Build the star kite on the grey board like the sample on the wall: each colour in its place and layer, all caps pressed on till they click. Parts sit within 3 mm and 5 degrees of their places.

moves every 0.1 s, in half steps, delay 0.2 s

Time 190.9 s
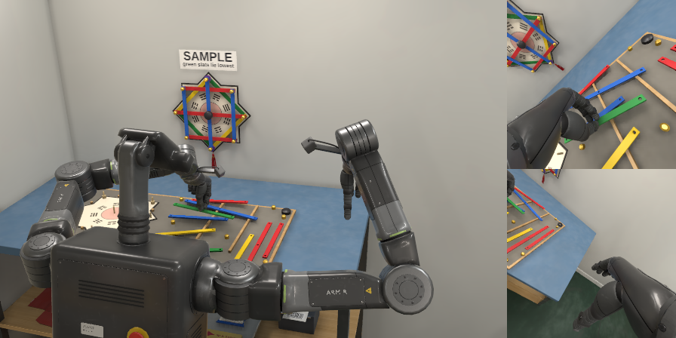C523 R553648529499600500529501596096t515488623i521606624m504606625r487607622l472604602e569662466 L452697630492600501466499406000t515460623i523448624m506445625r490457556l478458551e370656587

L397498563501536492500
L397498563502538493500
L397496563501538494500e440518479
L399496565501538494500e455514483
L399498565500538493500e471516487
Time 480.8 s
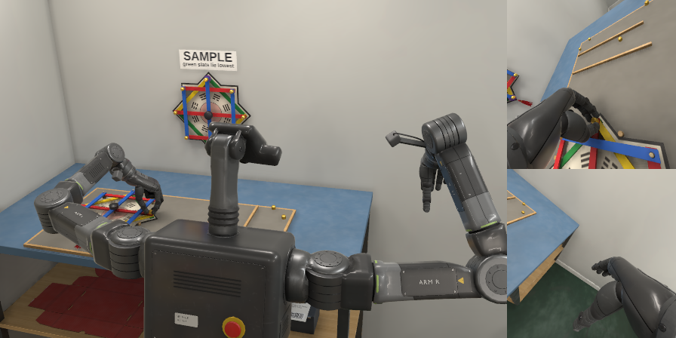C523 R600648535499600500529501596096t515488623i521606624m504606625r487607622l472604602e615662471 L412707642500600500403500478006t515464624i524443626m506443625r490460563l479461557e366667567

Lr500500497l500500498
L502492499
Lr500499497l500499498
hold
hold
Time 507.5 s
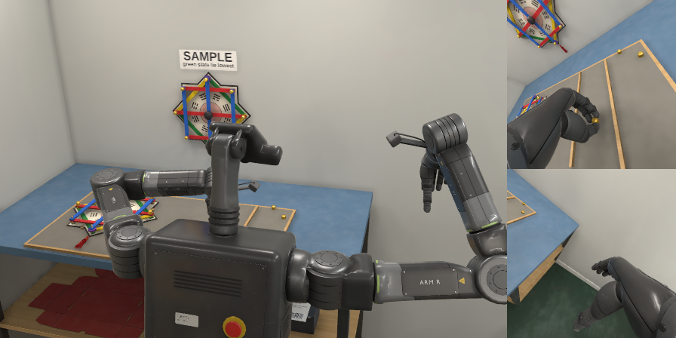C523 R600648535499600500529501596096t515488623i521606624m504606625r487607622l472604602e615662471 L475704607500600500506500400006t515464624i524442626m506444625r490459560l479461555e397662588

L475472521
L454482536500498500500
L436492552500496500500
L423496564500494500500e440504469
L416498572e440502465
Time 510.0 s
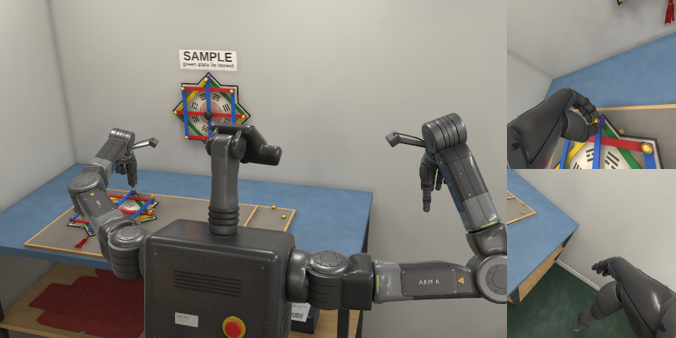C523 R600648535499600500529500596096t515488623i521606624m504606625r487607622l472604602e615662471 L390700683501600499522499403006t515465624i524442626m506445625r490458559l478460554e385663582

L502502499501500502500
hold
hold
hold
hold
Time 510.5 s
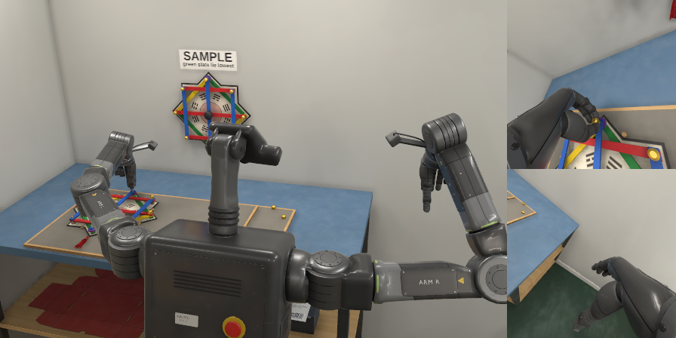C523 R600648535499600500529501596096t515488623i521606624m504606625r487607622l472604602e615662471 L389703684500600500522500403006t515465624i524442626m506445625r490458559l478460554e385664582

hold
L502496496
Lt500495498i499504498
hold
L500498497
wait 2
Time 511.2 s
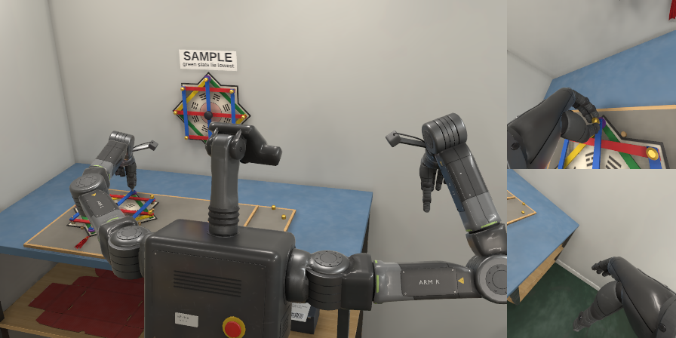C523 R600648535499600500529501596096t515488623i521606624m504606625r487607622l472604602e615662471 L389702684500600500522500403006t515465624i524442625m506445625r490458559l478460554e385664582

hold
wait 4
L497498500
L497502500
L497504500
L499508498
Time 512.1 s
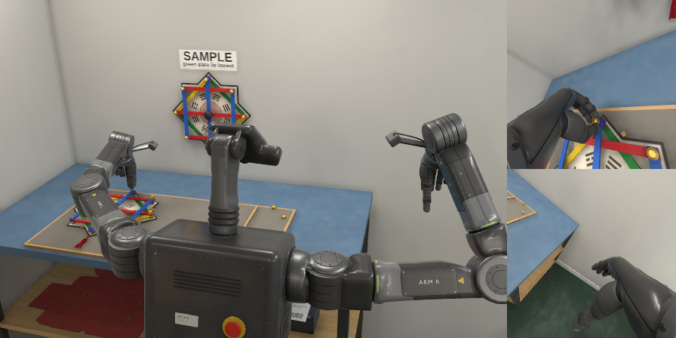C523 R600648535499600500529501596096t515488623i521606624m504606625r487607622l472604602e615662471 L389703684500600500522500403006t515465624i524442625m506445625r490458559l478460554e385664582

L499508498
L500508497
hold
hold
L499498498
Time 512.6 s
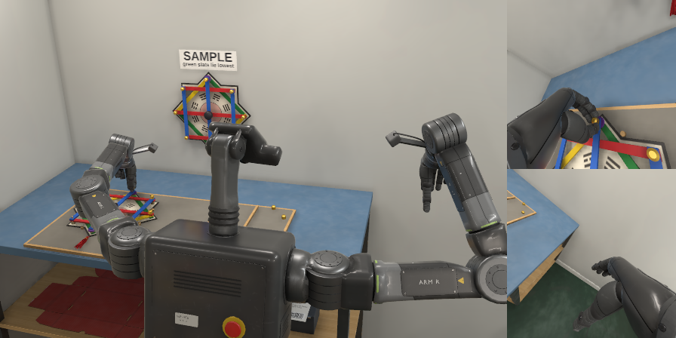C523 R600648535499600500529501596096t515488623i521606624m504606625r487607622l472604602e615662471 L389705684500600500522500403006t514465624i524442625m506445625r490458559l478460554e385665582

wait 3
Lt500497500i500502500
Lt500499500i500501500
Lt500501500i500499500m500499500
Lt500502500i500498500m500498500
Lt500502500i500497500m500497500
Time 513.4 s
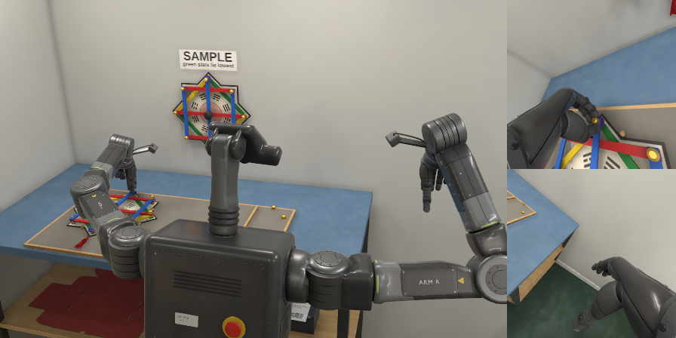C523 R600648535499600500529501596096t515488623i521606624m504606625r487607622l472604602e615662471 L389705684500600500522500403007t514465624i524442626m506445625r490458559l478460554e385665582

Lt500503500i500497500m500496500
Lt500503500i500497500m500495500r500500501l500500501
Lm500495501r500502503l500500502
Lt501501500r500501505l500500503
Lt501501500i500499500m500498500r500501505l500500502
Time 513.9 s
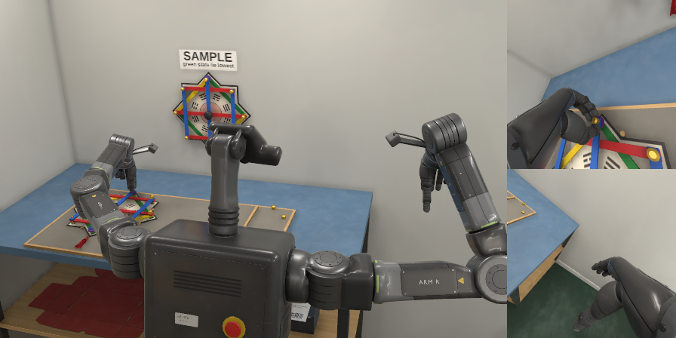C523 R600648535499600500529501596096t515488623i521606624m504606625r487607622l472604602e615662471 L389705684500600500522500403014t514469624i524438625m506440625r490458559l478460554e385665582

L499496498r500500502l500500502
L500492500r500500502
Lt500495500i500505500m500504500l501501503
L502494499
Lt500495500i500506500m500504500r500500501
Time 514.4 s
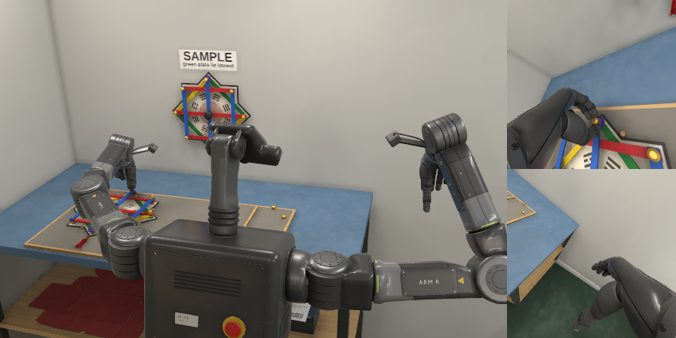C523 R600648535499600500529501596096t515488623i521606624m504606625r487607622l472604602e615662471 L389705684500600500522500403018t515470624i524436625m506437625r490460565l478460558e386665582

Lt500495500i500506500m500505500
L499496498t500501500i500506500
Li499501499m500505500
L499500498i499500499m500505500
L499504498m500505500
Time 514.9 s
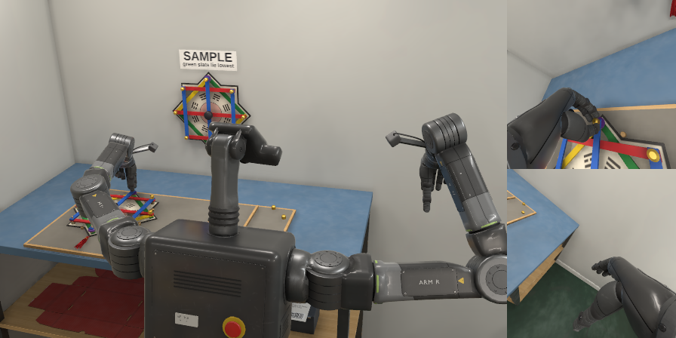C523 R600648535499600500529501596096t515488623i521606624m504606625r487607622l472604602e615662471 L389704684500600500522500403007t515466625i525444626m506443625r490460566l479461560e386664582

L500508497t501493498i500504499m500501499l500500499
L500510497t501486496i499508498m500502497r500500497l500500498
L500510497t502480493i498511497m500505496l501500497
L499512498t502480493m500507496r500500497
L499514498t502482494i497510496r500500497l501499497
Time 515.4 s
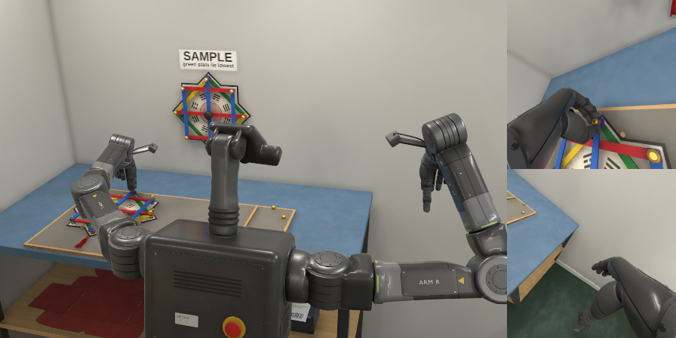C523 R600648535499600500529500596096t515488623i521606624m504606625r487607622l472604602e615662471 L389705684500600500522500403006t515466624i524445625m506446625r490460566l479461559e385665582

Lm499507497r500500497
Lr500500497l500500498
Lr500500497l500500498
hold
Lt503483494m500506497r500499497l500499498
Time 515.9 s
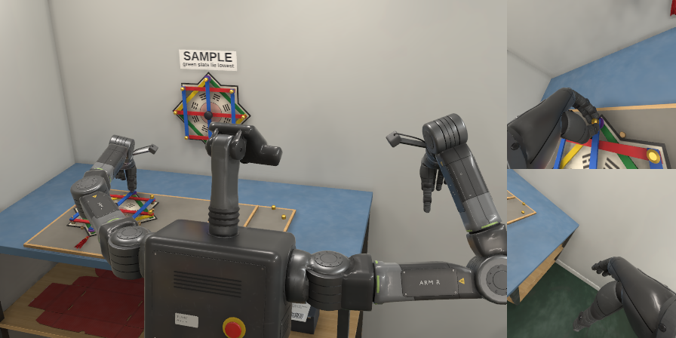C523 R600648535499600500529501596096t515488623i521606624m504606625r487607622l472604602e615662471 L389706684500600501522501403004t514465624i523445625m506446624r490460560l479460555e386665582

L499504498t503484495i499508497m500505498l500499498
L499498498t502489497i499506498m500504499l500500499
L499498498t500496499i499502499m500501499r500500501l500500501
Lt500501500i499499500m500499500
Li499499500r500501501l500500501
Lt500501500i500498500m500498500
